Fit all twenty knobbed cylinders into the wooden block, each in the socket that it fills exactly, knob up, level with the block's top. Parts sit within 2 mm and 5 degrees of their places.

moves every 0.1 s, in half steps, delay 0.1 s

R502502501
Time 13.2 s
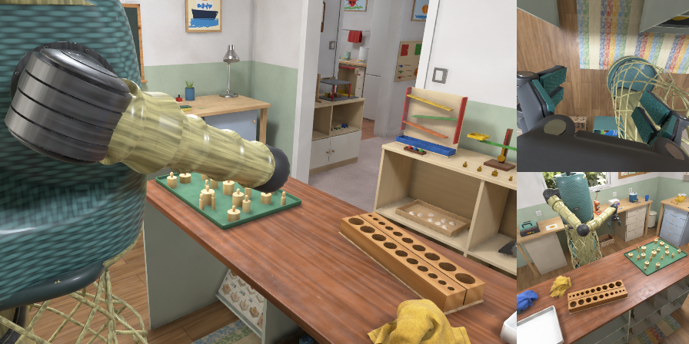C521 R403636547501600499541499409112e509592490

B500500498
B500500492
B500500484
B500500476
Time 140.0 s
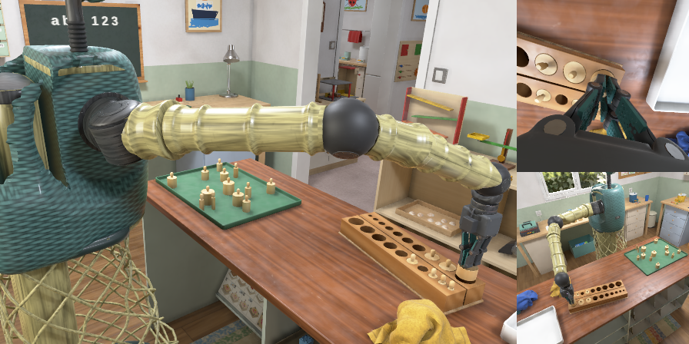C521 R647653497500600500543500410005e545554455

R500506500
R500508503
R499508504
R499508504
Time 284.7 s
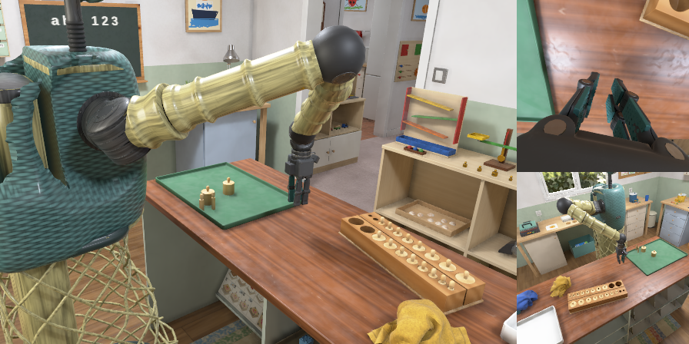C521 R535648579501600500543500410024e543523483

R404502543e491474562
R404502543e489472567
R405502545e488476572
R404504546e486482580
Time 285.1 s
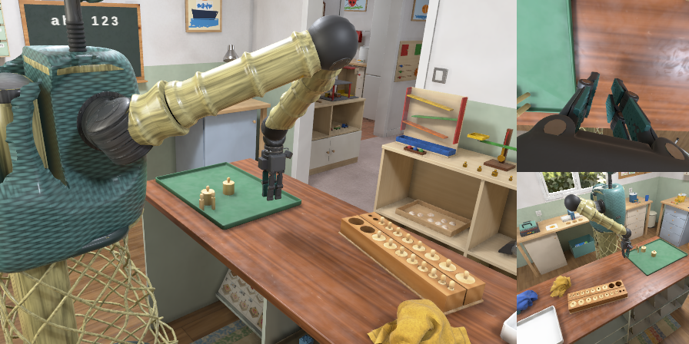C521 R513648589500600500543500410024e542519499

R404504543e481480582
R404504543e477482587
R404506543e475484590
R405508545e469484593
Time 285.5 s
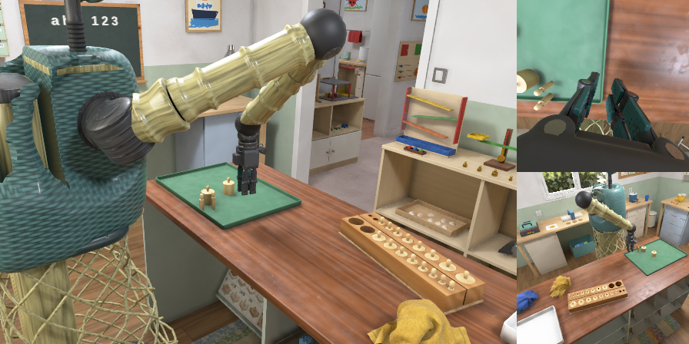C521 R488649599500600500543500410024e537515525

R405510545e465488594
R405512545e463496597
R411516541e460498595
R418518540500500500500e461504591
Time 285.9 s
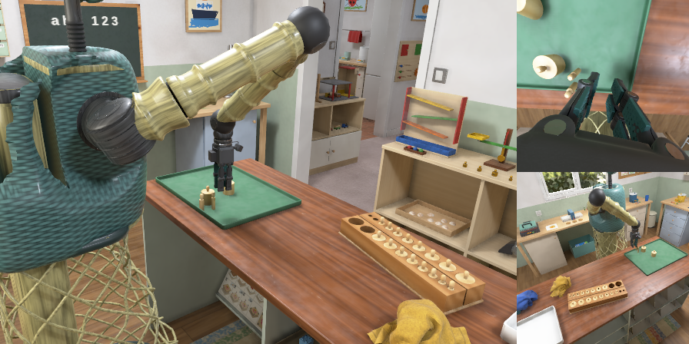C521 R467650609500600500543500410024e530515547

R431522533
R449528525
R471526515
R488522508
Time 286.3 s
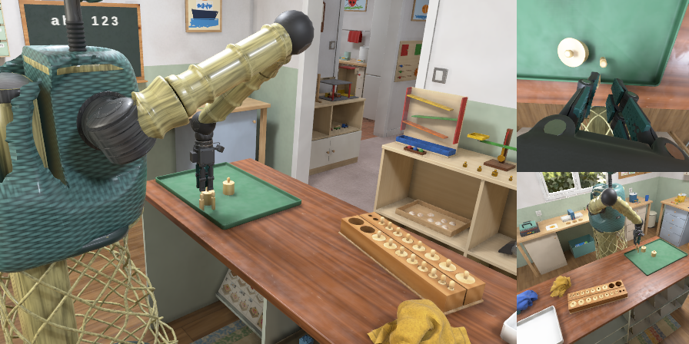C521 R453655615501600499543499410024e524519561

R496514505
hold
hold
hold
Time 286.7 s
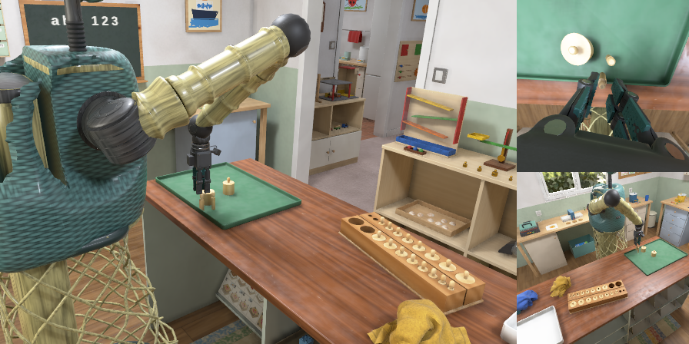C521 R451657615500600500543500410024e523520563

R500510503
R499518504
R499526504e497510513
R500530503
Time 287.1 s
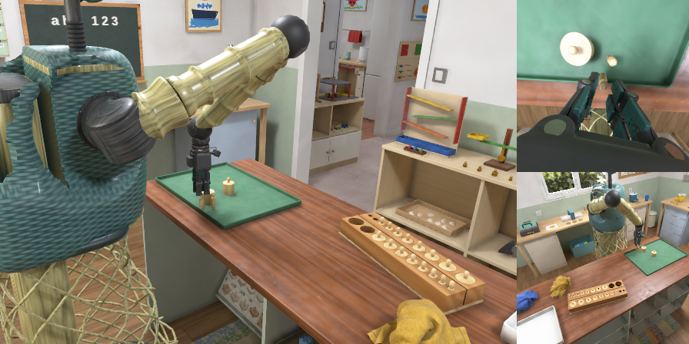C521 R451660616500600500543500410024e523522565

R502526501
R502518501
R502510501
hold
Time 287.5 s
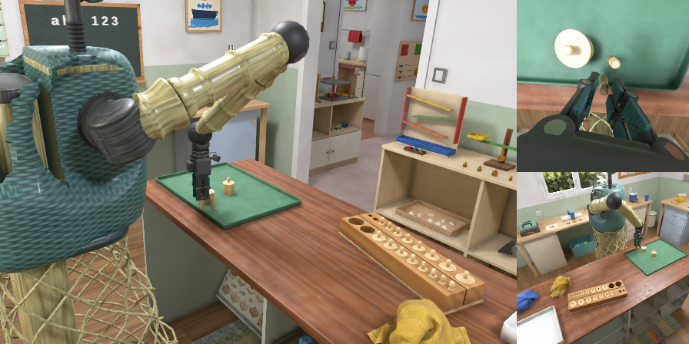C521 R451664616500600500543500410024e523525566

R503504503
hold
R502502501500500500476
hold
hold
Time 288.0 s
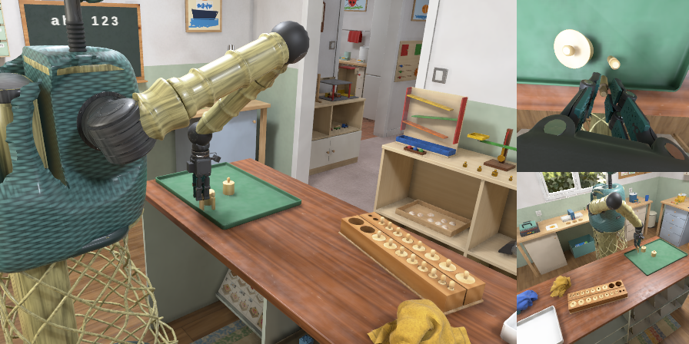C521 R451664616500600500543500410007e523525566

hold
R500502503
R500488503
R503470503
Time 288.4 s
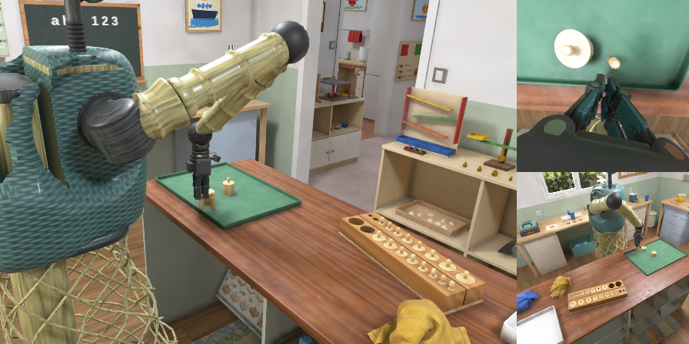C521 R451664616500600500543500410006e523525566

R508444499e500454463
R514426496e505446446
R528422495e507442434
R545434494e512450428
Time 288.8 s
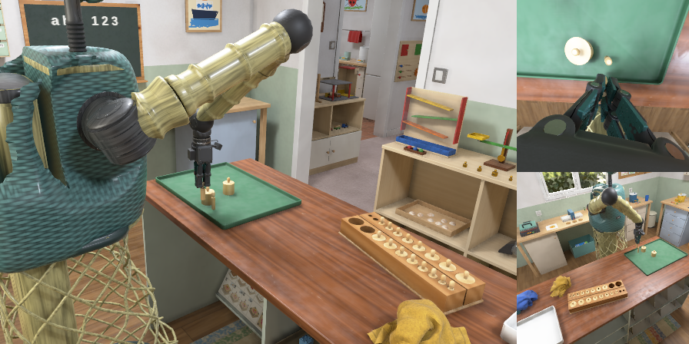C521 R454648615500600501543500410005e525514555

R566460488e520470422
R585484484e527486420
R598498482e530494417
R604502482e530500417
